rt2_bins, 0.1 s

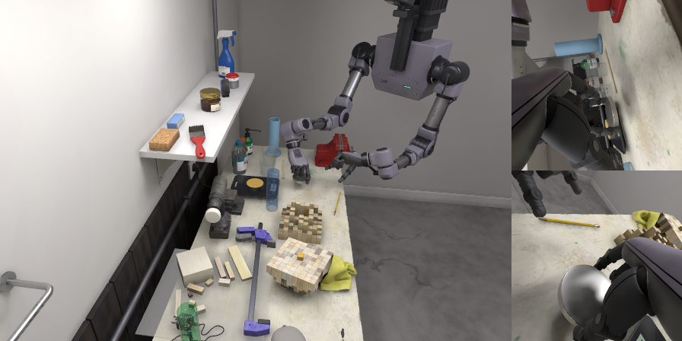R 603 -111 60, 0 0 -100, 34 94 0, 53, tips 15 1 124, 25 95 126, 5 45 63, -12 43 56, -28 40 51. L 520 9 102, 79 -30 -53, 30 95 -9, 66, tips 15 8 124, 25 -101 126, 5 -43 74, -11 -40 66, -27 -38 59. Base. Camera 1697 774 941, -58 -63 -52, -74 67 1

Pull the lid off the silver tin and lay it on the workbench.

0 128 128 121 128 128 128 153 128 128 128 128 128 128 128 128 128 128 128 128 128 128 128 128 128 128 128 128 128 80 128 128 128 128 128 128 128 128 128 128 128 128 128 128 128 128 128 128
